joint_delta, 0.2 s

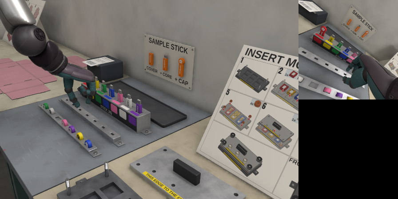R joints -29 47 -35 128 -28 -33 45, 486 -11 79, 5 0 -100, 100 -7 5, 8, tips 15 30 125, 15 64 126, 6 43 74, -10 40 66, -21 39 60. Torso joints 737. Base. Camera 145 -735 447, 58 70 -42, 78 -63 1

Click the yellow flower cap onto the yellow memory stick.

R576562482535470374472499t500500500i500500500m500500500r500500500l500500500 B500500500
